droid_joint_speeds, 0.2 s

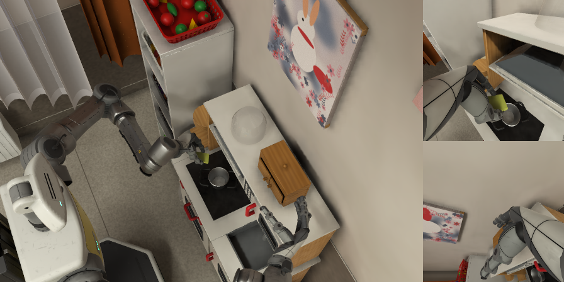R joints 38 27 20 121 71 -81 102, 649 -234 1211, 14 98 13, 93 -9 -35, 104, tips 9 -10 133, 25 112 135, 7 113 135, -11 113 131. L joints 43 48 -63 133 21 -106 151, 578 170 860, 38 -36 -85, -47 -87 16, 23, tips 13 -20 134, 17 -71 135, 7 -48 69, -11 -46 61. Torso joints 665. Camera 283 -576 2450, 20 43 -88, 90 -43 -1

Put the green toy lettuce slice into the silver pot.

[0.00, 0.00, 0.00, 0.00, 0.00, 0.00, 0.00, 0.00, 0.000, 0.000, 0.000, 0.000, 0.000, 0.000, 0.000, 0.000, 0.000, 0.000, 0.000, 0.000, -0.10, -0.31, -0.46, -0.56, -0.58, 0.31, 0.08, 0.92, 0.003, -0.015, -0.003, 0.002, 0.014, -0.004, 0.000, -0.003, -0.005, 0.000, 0.000, 0.000, 0.001]
